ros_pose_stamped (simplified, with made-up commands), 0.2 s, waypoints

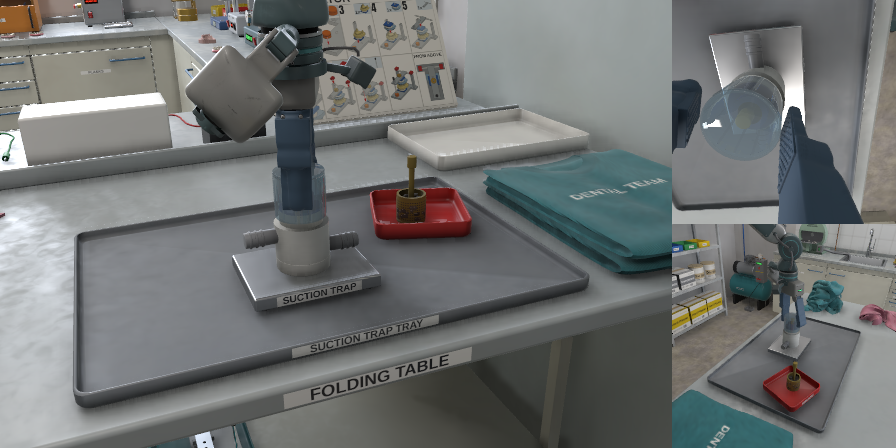R 688 150 123, 1 0 -100, -77 64 -1, 70. Base. Camera 142 516 379, 73 -55 -40, -62 -79 -3
pose: {position: {x: 0.6882, y: 0.1505, z: 0.1235}, orientation: {x: -0.425, y: 0.905, z: -0.001, w: 0.006}}
gripper: {position: 0.0697}
base: {forward: 0.0000, left: 0.0000, turn_left: 0.000}

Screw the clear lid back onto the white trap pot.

pose: {position: {x: 0.6810, y: 0.1357, z: 0.1242}, orientation: {x: -0.638, y: 0.770, z: -0.003, w: 0.001}}
base: {forward: -0.0001, left: 0.0000, turn_left: 0.000}
